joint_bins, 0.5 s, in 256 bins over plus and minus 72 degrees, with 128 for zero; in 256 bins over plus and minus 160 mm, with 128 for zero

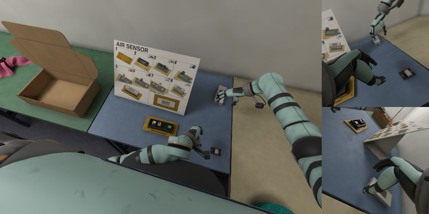R joints 42 29 -31 53 105 -84 -52, 520 -193 77, 0 0 -100, 12 99 0, 59, tips 13 4 105, 20 76 106, 5 76 105. L joints 2 4 -58 107 1 -76 95, 290 -95 84, 4 -47 -88, -100 -4 -3, 26, tips 13 -13 104, 13 -66 105, 5 -37 62. Torso joints 416. Base. Head 16 59. Camera 60 17 683, 49 14 -86, 28 -96 0

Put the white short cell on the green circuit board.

128 128 128 128 128 128 128 188 128 128 128 128 128 128 128 128 128 129 118 121 108 110 148 140 82 128 128 128 128 128 128 128 128 128 128 128 128 128 128 128
